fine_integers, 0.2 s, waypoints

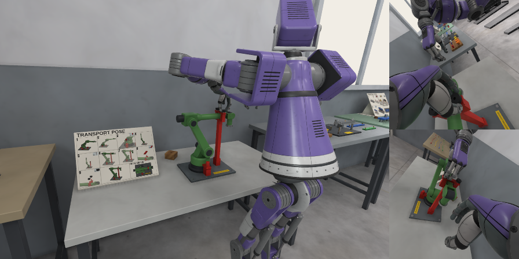R 459 -223 394, -1 -4 -100, 41 91 -4, 41, tips 15 19 124, 24 75 125, 6 75 126, -10 40 66. L 443 6 391, 0 0 -100, -13 99 0, 25, tips 16 -26 124, 24 -65 125, 6 -66 126, -10 -43 55. Base. Camera -557 675 614, 86 -42 -29, -42 -91 4
45898,-22347,39418,-6630,-30678,611,4089,1471,1873,12441,2407,7461,12495,647,7463,12563,-987,4033,6592,44253,607,39076,2124,-31328,-54,2488,1577,-2593,12419,2389,-6525,12520,650,-6636,12562,-997,-4314,5530,0,0,0

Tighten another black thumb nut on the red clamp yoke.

45894,-22352,39418,-6631,-30682,614,4124,1459,1897,12440,2411,7466,12493,645,7468,12559,-987,4056,6537,44159,575,39107,7205,-30559,-59,3187,1579,-2312,12417,2389,-6820,12516,649,-6991,12560,-994,-4270,5569,6,19,-1
